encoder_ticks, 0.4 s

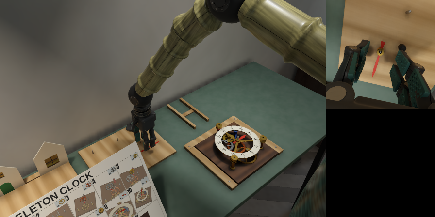R joints 112 -10 12 80 -14 -33 113, 817 -1 63, 0 0 -100, 100 5 0, 50. Torso joints 822. Base. Camera 79 381 918, 65 -41 -64, -56 -83 -3
3325,1930,2189,2963,1885,1677,3337,50,822,0,0,2048

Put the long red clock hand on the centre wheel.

3303,1923,2180,2954,1886,1698,3337,30,822,0,0,2048
